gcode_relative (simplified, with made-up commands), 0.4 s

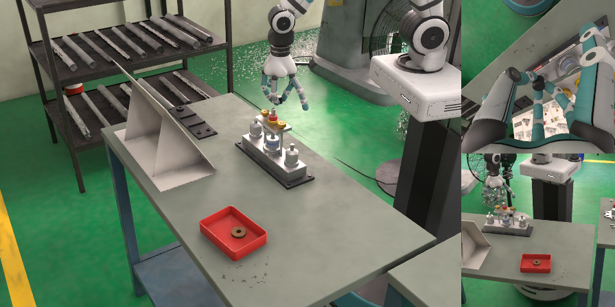R 486 -59 175, 0 0 -100, 95 31 0, 18, tips 0 -17 146, 95 -31 142, 10 15 146, -9 13 146, -98 -32 141. Base. Camera 906 1274 857, -16 -83 -54, -98 21 -3

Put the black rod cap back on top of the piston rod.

G91 G1 X33.6 Y65.8 Z35.3 A0.0 B0.0 C0.0 S3.0
